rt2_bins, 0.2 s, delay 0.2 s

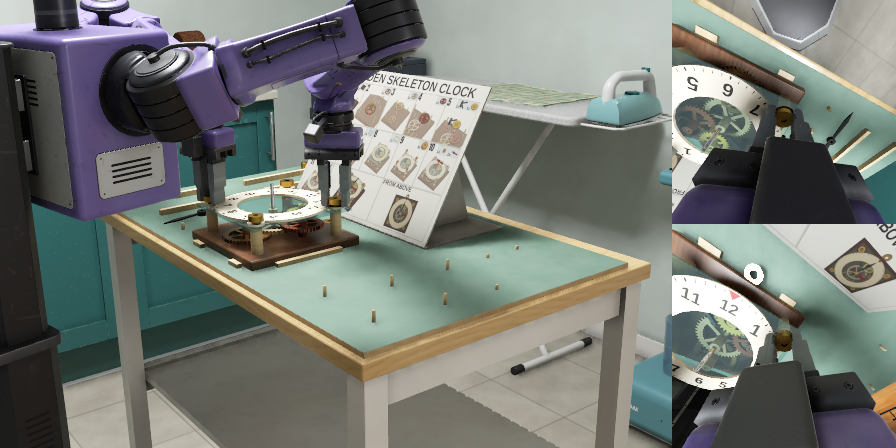R 444 -171 94, 0 0 -100, 54 -84 0, 24. L 317 17 95, 0 0 -100, -9 100 0, 24. Base. Camera -593 -1187 501, 68 67 -30, 69 -72 -2

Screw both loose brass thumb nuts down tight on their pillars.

0 128 128 128 128 128 126 206 128 128 128 128 128 126 206 128 128 128
